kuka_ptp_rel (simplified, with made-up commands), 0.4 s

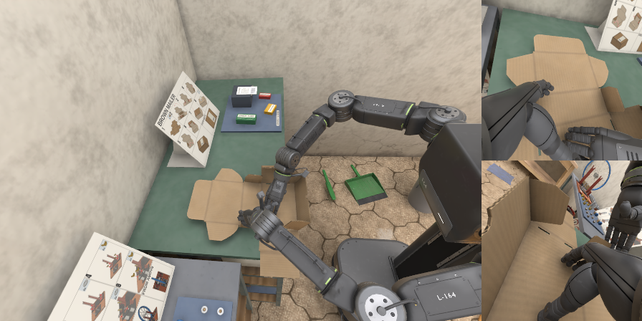R joints 82 36 -99 86 99 -39 -28, 566 -75 13, 6 0 -100, 35 94 2, 81, tips 13 -8 104, 18 86 105, 4 86 105, -11 86 103, -23 85 87. L joints 73 20 -70 64 87 -59 64, 632 -13 94, -31 -75 -59, -87 -2 49, 81, tips 13 31 89, 18 -110 89, 3 -111 91, -9 -113 86, -26 -105 70. Torso joints 663. Base. Camera 577 416 844, 14 -65 -75, -99 -11 -10

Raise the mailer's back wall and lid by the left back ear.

R: GRIP(66.1)
L: PTP_REL {A1 -0.04, A2 0.09, A3 0.13, A4 0.24, A5 -0.13, A6 -0.11, A7 0.15}
L: SET_ring({ring_x -1.4, ring_y 0.8, ring_z 1.2})
